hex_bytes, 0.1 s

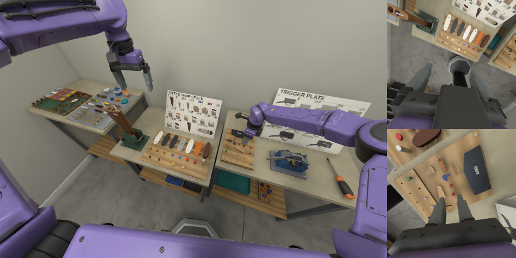R 292 595 418, 0 100 -1, 56 0 83, 29. L -215 273 440, 0 100 0, 100 0 -9, 94. Base. Camera 1530, 0 77 64, 100 0 0

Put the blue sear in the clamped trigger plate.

8707F48627EA80C7BAB15800800800800800800000800800800
